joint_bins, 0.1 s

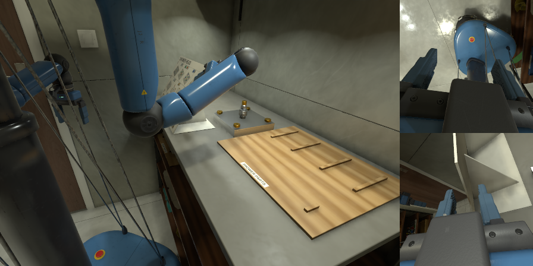R joints 43 -6 124 70 -108 -34, 412 -249 210, 51 74 -43, 55 -67 -50, 40. L joints 15 -30 135 0 -105 -1, 243 260 46, 0 0 -100, 25 -97 0, 94. Torso joints 743. Base. Camera -293 -485 377, 84 29 -46, 33 -94 1

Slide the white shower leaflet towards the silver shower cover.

134 128 128 130 123 126 216 128 128 128 128 128 128 255 128 128 128 128
